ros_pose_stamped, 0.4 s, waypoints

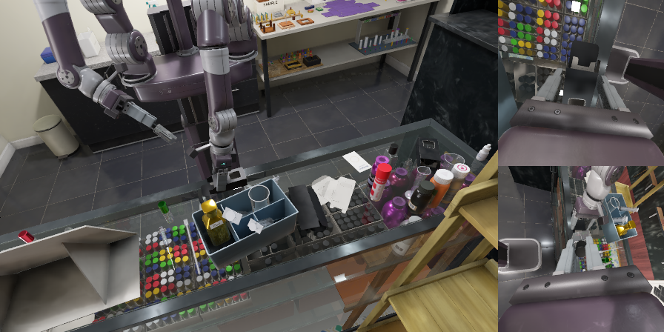R 352 -153 244, 34 68 -65, 88 2 48, 21. L 449 -5 36, 1 -24 -97, -100 -1 -1, 66. Base. Camera 1073 14 682, -70 10 -70, 24 96 -11
right_pose: {position: {x: 0.3519, y: -0.1527, z: 0.2444}, orientation: {x: -0.568, y: -0.708, z: -0.409, w: 0.087}}
right_gripper: {position: 0.0211}
left_pose: {position: {x: 0.4487, y: -0.0050, z: 0.0359}, orientation: {x: 0.706, y: -0.698, z: 0.089, w: 0.081}}
left_gripper: {position: 0.0663}
base: {forward: 0.0000, left: 0.0000, turn_left: 0.000}

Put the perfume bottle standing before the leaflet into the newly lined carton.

right_pose: {position: {x: 0.3518, y: -0.1526, z: 0.2446}, orientation: {x: -0.568, y: -0.708, z: -0.410, w: 0.087}}
right_gripper: {position: 0.0154}
left_pose: {position: {x: 0.4466, y: 0.0157, z: 0.0258}, orientation: {x: 0.711, y: -0.702, z: 0.033, w: 0.025}}
base: {forward: -0.0001, left: 0.0001, turn_left: 0.000}
